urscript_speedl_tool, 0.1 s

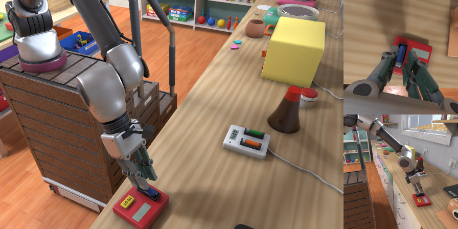R -70 540 424, 33 91 -24, -57 -1 -82, 20. Camera 1398, 0 63 78, 100 0 0

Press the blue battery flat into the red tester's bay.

speedl(in_tool([-0.003, 0.002, 0.003, 0.00, 0.00, 0.00]), a=5)
rq_move(248)
